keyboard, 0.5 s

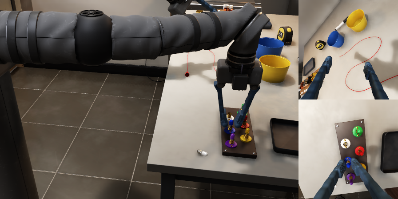R 214 502 710, 1 100 1, 99 -1 -12, 16. L 214 412 1144, 73 67 11, -52 65 -55, 90. Camera 547, 1 53 85, 100 -1 0

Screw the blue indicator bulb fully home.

R> k1 q41
